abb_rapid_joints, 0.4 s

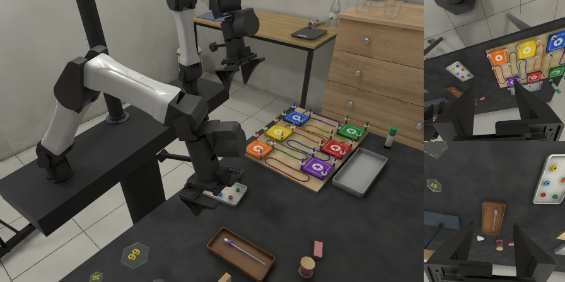R joints 17 38 71 56 94 16, 494 -171 132, 25 0 -97, 0 100 0, 75. L joints 18 -4 102 63 92 0, 340 212 244, 33 -8 -94, 30 95 3, 73. Camera 825 -554 694, -49 63 -60, 81 59 -5
T_ROB_R: MoveAbsJ [16.6,38.4,71.5,56.2,94.3,16.2], vmax, fine, tool0;
T_ROB_R: g_MoveTo 74.6;
T_ROB_L: MoveAbsJ [18.5,-3.9,101.8,62.6,91.7,0.4], vmax, fine, tool0;
T_ROB_L: g_MoveTo 72.9;

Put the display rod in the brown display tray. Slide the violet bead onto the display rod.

T_ROB_R: MoveAbsJ [16.7,38.0,71.6,56.5,94.3,16.4], vmax, fine, tool0;
T_ROB_R: g_MoveTo 74.4;
